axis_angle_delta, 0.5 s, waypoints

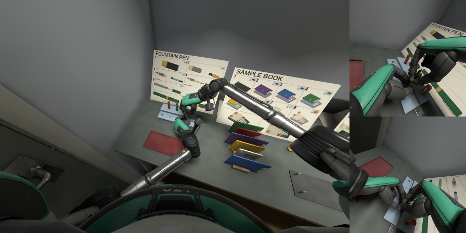R 483 -59 88, -1 -1 -100, 26 97 -1, 0, tips 15 40 123, 24 52 125, 6 58 126, -10 43 56, -22 41 51. L 481 -57 47, 76 -40 -50, -46 -89 1, 0, tips 15 -40 125, 24 -54 125, 7 -56 126, -10 -40 58, -21 -40 53. Base. Head 1 50. Camera 98 1 573, 60 1 -80, 2 -100 0

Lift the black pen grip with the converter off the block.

right position: -0.1 0.1 -0.1; rotation: 0.00 -0.01 -1.00 62.1; thumb: 0.4 1.4 -0.5; index: -0.2 -0.6 -0.3; middle: 0.0 -1.1 -0.5; ring: 0.0 0.0 0.0; little: 0.0 0.0 0.0
left position: 0.0 0.1 0.0; rotation: -0.10 -0.47 0.88 0.2; gripper: 0.0; thumb: 0.2 -1.8 -0.7; index: -0.2 0.8 -0.3; middle: -0.1 1.0 -0.4; ring: -0.1 -0.2 -0.2; little: 0.0 -0.1 -0.2
base: 0.0 0.0 0.0
head: -0.1 0.0
